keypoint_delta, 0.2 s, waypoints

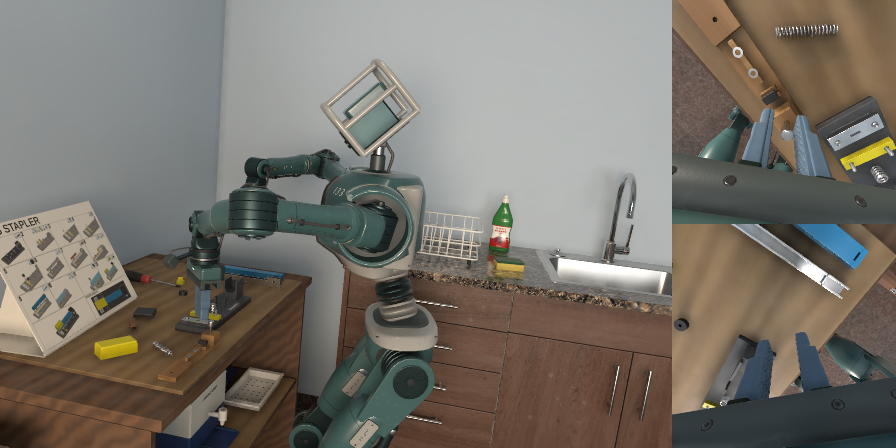R -221 394 1747, 0 100 0, 85 0 53, 25. L -269 480 1283, 0 100 1, -50 0 87, 22. Base. Camera 577, 2 19 98, 100 -9 0

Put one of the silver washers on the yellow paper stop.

R500500500 L500511478489500488512500508 B500500500
